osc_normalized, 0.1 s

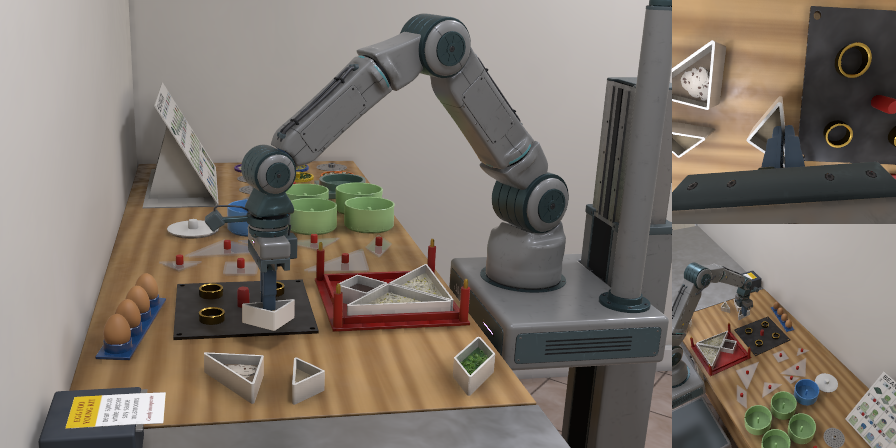R 574 185 74, 1 0 -100, 13 -99 0, 2. Base. Camera 672 1470 609, -15 -94 -30, -99 15 2

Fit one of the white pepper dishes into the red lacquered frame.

[-0.112, -0.096, 0.092, 0.000, 0.002, -0.009, 1.00, 0.000, 0.000, 0.000]
